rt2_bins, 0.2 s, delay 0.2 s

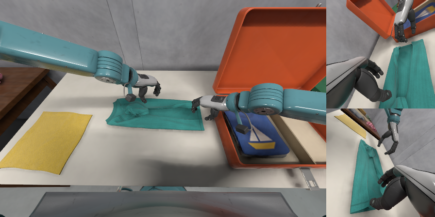R 433 -166 87, 10 8 -99, 61 78 12, 47, tips 15 16 124, 21 78 125, 4 78 126. L 501 56 124, 4 -2 -100, -67 74 -4, 48, tips 15 -15 124, 21 -78 125, 4 -79 126. Base. Head 0 54. Camera 174 0 492, 58 0 -81, 0 -100 0

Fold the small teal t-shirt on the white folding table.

0 124 128 129 125 132 145 118 128 127 128 128 129 128 127 129 128 130 120 130 130 132 116 121 128 128 128 128 128 128 128 128 128 128 128 128 128 128
